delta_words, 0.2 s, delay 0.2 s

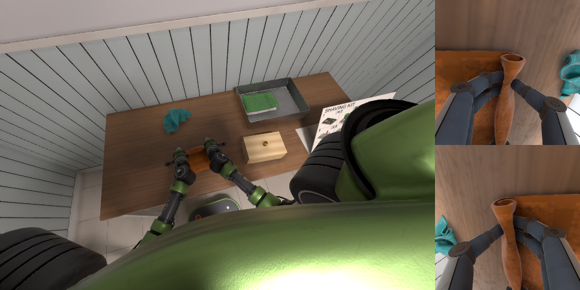R -54 837 391, -17 88 45, 31 48 -82, 8, tips 0 -13 144, 12 13 146, -12 13 146. L -205 837 330, -18 88 44, -33 -48 81, 9, tips 0 13 145, 12 -12 146, -12 -13 146. Base. Camera 875, 0 90 43, 100 0 0

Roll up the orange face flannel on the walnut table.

R right 2 up 1 near 9 tipaway 7 tipleft 3 open 1t500499501i500499500m500500500 L right 4 up 1 near 7 tipaway 7 cw 1 tipleft 2 open 1t500501500i500499501m500500500 B500500500
